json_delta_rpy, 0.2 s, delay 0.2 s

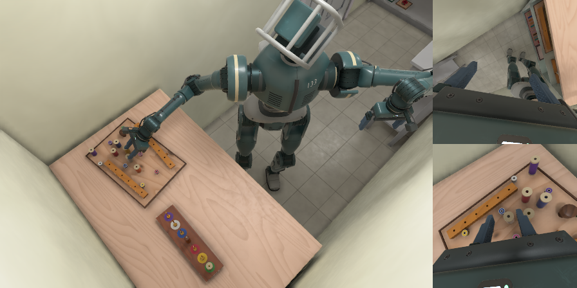R 189 -708 103, 27 -64 -72, -92 -38 0, 46. L 289 279 455, 0 0 -100, 0 -100 0, 110. Base. Camera 828 -302 1421, -45 0 -89, 3 100 -1

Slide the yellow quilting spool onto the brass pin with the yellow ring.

{"right": {"position": {"x": -11.4, "y": -8.0, "z": -1.4}, "rotation": {"roll": -0.2, "pitch": 0.3, "yaw": -0.9}}}
